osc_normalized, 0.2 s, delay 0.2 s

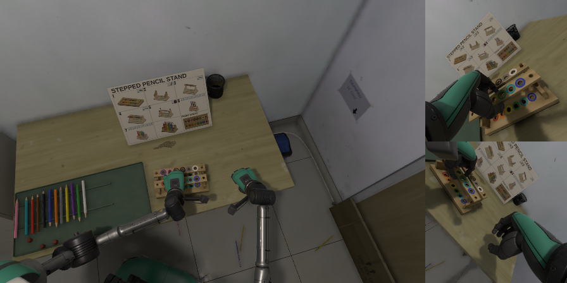R 607 -219 899, 10 -7 -99, 62 78 1, 24, tips 15 27 124, 21 66 125, 4 66 126, -13 67 122, -28 69 110. L 549 17 850, 21 12 -97, -84 -48 -25, 15, tips 16 -25 124, 16 -66 125, 7 -45 62, -10 -43 56, -22 -42 51. Base. Camera 271 -228 1937, 41 16 -90, 37 -93 1

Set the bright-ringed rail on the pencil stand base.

[0.000, 0.000, 0.000, 0.000, 0.000, 0.000, 0.50, 0.000, 0.000, 0.000, 0.000, 0.000, 0.000, 0.000, 0.000, 0.000, 0.000, 0.000, 0.000, 0.000, 0.000, 0.000, -0.007, 0.003, -0.020, 0.007, 0.003, -0.007, 1.00, 0.000, 0.000, 0.000, 0.000, 0.000, 0.000, 0.000, 0.000, 0.000, 0.000, 0.000, 0.000, 0.000, 0.000, 0.000, 0.000, 0.000, 0.000]
